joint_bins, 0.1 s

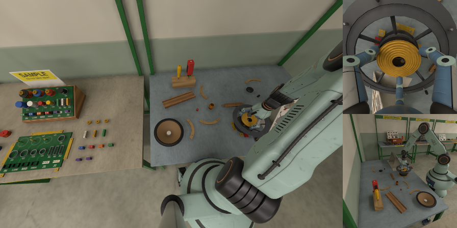R joints 46 35 114 7 28 -37, 307 -329 95, 0 0 -100, 97 -25 0, 96, tips 0 -58 146, 46 27 147, -49 27 146. Torso joints 317. Base. Camera 34 203 751, 48 -5 -87, -10 -99 0

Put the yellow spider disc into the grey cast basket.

128 129 128 128 128 129 145 128 128 128 128 128 128 128 128 128 128 128 128 128
